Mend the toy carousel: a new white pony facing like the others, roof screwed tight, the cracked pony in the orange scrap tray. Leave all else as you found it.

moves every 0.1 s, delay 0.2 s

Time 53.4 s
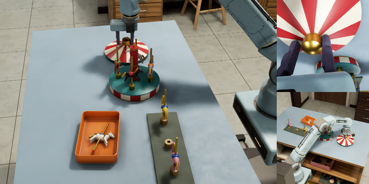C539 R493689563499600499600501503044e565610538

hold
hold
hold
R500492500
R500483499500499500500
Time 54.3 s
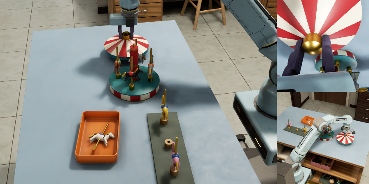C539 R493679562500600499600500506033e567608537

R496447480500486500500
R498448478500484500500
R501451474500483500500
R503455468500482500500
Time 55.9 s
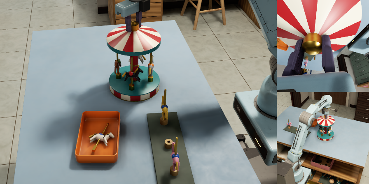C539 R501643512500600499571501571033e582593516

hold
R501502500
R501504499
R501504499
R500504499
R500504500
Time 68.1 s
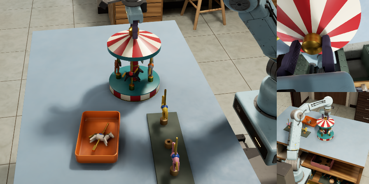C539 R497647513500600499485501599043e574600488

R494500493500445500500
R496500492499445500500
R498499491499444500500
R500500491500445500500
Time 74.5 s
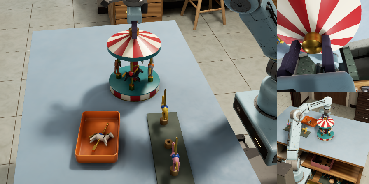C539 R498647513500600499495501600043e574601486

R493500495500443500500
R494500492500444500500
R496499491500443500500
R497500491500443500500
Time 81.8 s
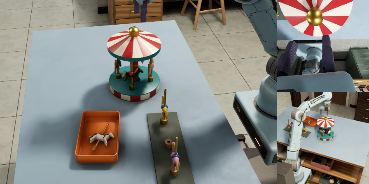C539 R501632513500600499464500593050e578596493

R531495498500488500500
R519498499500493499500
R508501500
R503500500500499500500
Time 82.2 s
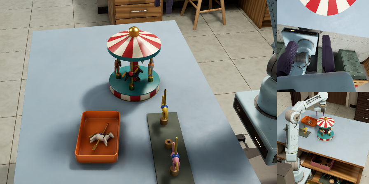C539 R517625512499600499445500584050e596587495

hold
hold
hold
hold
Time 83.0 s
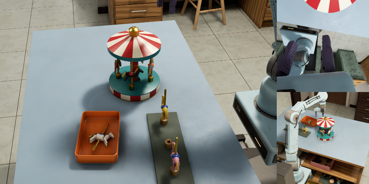C539 R519625512499600499443500582050e598586496

hold
hold
hold
hold
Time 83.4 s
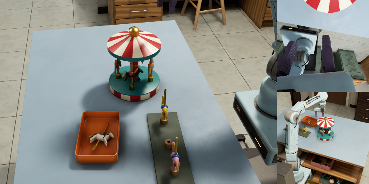C539 R519625512499600499443500582050e598586496

done
